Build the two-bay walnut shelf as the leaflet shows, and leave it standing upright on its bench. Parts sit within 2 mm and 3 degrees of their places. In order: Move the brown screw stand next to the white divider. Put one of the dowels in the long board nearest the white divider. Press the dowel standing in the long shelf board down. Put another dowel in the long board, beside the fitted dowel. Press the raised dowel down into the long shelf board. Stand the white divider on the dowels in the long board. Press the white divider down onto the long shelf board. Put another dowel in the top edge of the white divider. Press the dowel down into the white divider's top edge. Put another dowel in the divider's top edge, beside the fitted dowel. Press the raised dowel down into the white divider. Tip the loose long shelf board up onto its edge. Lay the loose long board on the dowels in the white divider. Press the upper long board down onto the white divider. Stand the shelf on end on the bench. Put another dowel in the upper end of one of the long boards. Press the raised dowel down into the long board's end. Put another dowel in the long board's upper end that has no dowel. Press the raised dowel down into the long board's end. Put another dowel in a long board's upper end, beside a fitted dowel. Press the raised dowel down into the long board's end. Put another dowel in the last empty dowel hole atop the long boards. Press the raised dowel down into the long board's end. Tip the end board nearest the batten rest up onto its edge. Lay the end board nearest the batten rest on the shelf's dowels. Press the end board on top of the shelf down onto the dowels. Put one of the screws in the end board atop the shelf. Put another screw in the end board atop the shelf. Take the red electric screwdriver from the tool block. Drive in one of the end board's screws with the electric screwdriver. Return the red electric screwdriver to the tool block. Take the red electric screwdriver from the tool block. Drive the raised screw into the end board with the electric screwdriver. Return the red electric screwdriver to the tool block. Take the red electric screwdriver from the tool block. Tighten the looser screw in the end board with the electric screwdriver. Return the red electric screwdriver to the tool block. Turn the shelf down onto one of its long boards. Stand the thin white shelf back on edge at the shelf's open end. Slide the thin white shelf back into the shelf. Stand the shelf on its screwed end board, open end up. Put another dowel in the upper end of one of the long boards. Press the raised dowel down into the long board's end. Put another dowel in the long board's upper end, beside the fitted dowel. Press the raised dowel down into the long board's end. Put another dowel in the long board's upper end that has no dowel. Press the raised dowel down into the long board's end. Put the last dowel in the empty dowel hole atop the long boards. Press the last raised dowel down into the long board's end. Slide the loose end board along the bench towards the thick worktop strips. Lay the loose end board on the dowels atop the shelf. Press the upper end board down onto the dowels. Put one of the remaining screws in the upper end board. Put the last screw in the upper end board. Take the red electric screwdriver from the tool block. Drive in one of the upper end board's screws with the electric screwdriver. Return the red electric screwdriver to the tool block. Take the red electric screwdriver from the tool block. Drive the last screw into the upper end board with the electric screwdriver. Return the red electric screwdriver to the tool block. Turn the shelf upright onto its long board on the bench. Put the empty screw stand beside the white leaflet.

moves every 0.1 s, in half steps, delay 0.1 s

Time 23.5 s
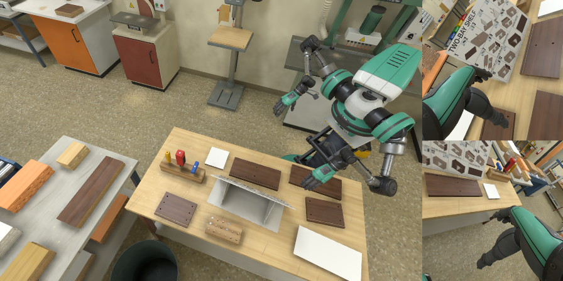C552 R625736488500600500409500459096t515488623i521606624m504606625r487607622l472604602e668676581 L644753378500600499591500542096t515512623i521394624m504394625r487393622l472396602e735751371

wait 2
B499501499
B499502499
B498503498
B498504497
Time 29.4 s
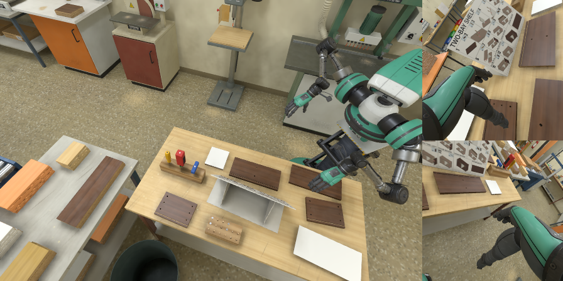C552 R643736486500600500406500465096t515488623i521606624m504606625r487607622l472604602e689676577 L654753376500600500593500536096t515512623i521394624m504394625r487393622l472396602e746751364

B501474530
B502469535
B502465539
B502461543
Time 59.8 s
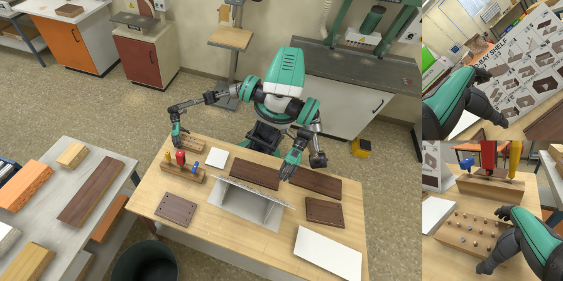C552 R467787469555581480465500406096t515481619i522613620m504613622r487613618l472611597e508769556 L604743387482594470549535580096t515512623i521394624m504394625r487393622l472396602e676775423

R494430503
R498426502
R500436500
R500458500
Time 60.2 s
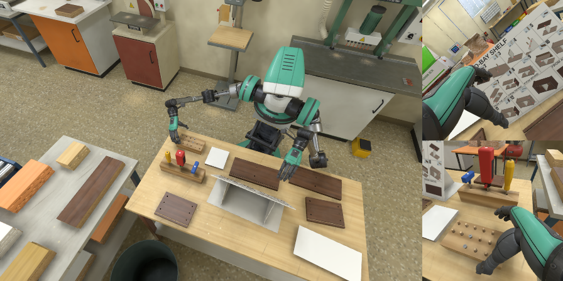C552 R466773470555581479465500406096t515481619i521613620m504613622r487613618l472611597e505764553 L604743387482594470549535580096t515512623i521394624m504394625r487393622l472396602e676775423

R500480502
hold
hold
hold
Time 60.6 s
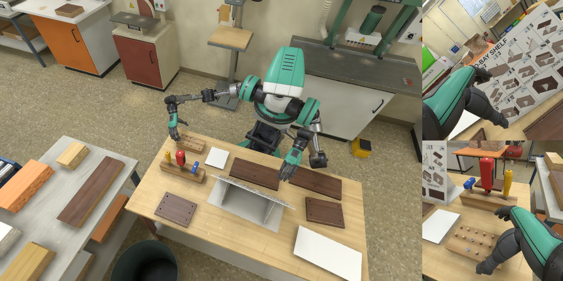C552 R466769470555581480465500406096t515481619i521613620m504613622r487613618l472611597e505763553 L604743387482594470549535580096t515512623i521394624m504394625r487393622l472396602e676775423

hold
hold
R500502500
hold
hold
R500500502
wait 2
R500498500t500501501i500499501r500499500
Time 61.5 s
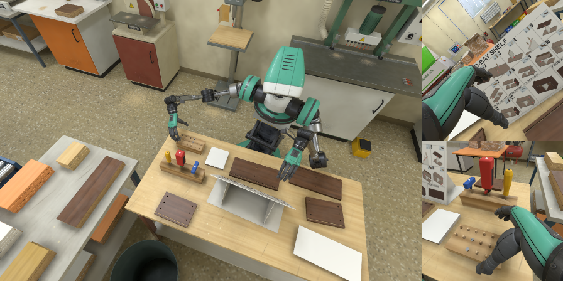C552 R465770470555581480465500406096t515481619i521613620m504613622r487613618l472611597e505764553 L604743387482594470549535580096t515512623i521394624m504394625r487393622l472396602e676775423

Rt500503502i501497502m501498501r500478503l501491505
Rt500505503i502494503m501496502r501446492l503461510
Rt500506503i502494503m502494503r502432462l506434490
Rr502454450l506440461
Rr501482463l503469456
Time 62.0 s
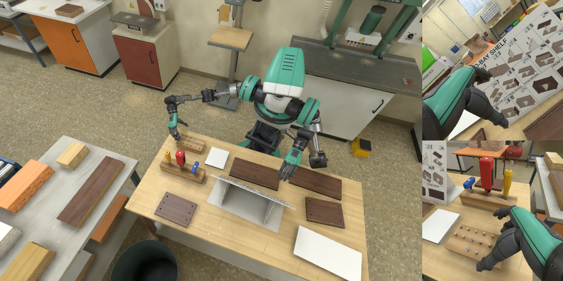C552 R465770470555581480465500406096t515486622i523607623m506608624r489547596l477555599e505764553 L604743387482594470549535580096t515512623i521394624m504394625r487393622l472396602e676775423

Rl501494472
Rr501499497l501500493
Rr501500498l501500498
Rr501500498l501500498
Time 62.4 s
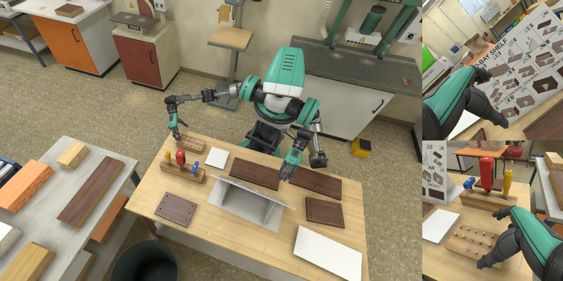C552 R465770470555581480465500406096t515488623i524606624m506607625r490540569l479539561e505764553 L604743387482594470549535580096t515512623i521394624m504394625r487393622l472396602e676775423

Rr500500498l500500498
Rr500500498l500500499
Rr500500498
Rr500500498
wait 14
R500498500 L500498500
R500484502e503492492 L502484502e497490504
R502466502500500502500e508482485 L501466504e497474510
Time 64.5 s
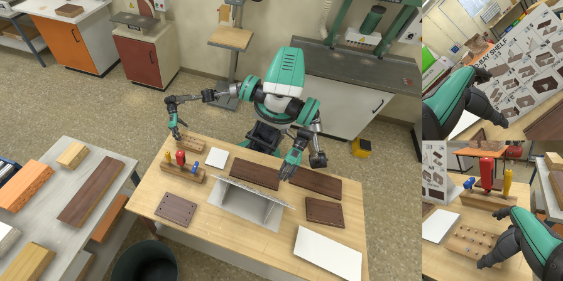C552 R465769470555581480465500406096t515488623i524606624m506607625r490540567l479538560e505763552 L604743387482594470549535580096t515512623i521394624m504394625r487393622l472396602e675774423

R502456502e513470480 L501456504498500502500e500462516
R502466502e513472480 L502466502e502468518
R500486498e511484479 L500486498e498484516
R499504496502500498500e506500485 L497502496502500498500e495500507
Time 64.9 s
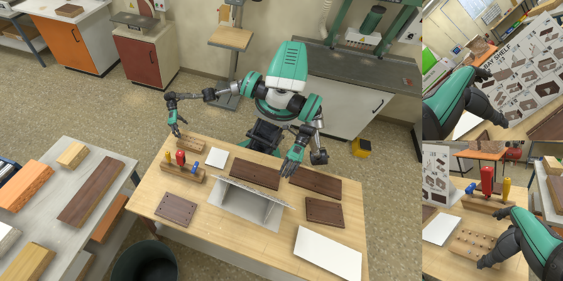C552 R466761471554582479465499406096t515488623i524606624m506607625r490540567l479538560e507758548 L604735387481593469549536579096t515512623i521394624m504394625r487393622l472396602e675767427

L497506496
hold
hold
hold
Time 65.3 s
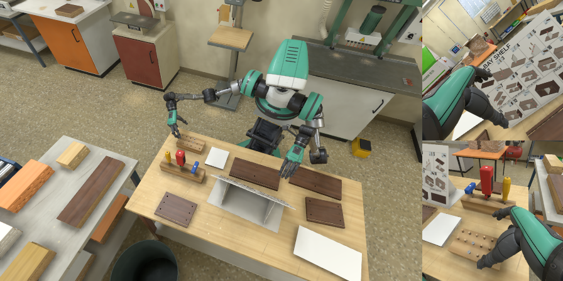C552 R465762470555581480465500406096t515488623i524606624m506607625r490540567l479538560e507758547 L604736386482594470550535580096t515512623i521394624m504394625r487393622l472396602e674768427

hold
hold
hold
hold
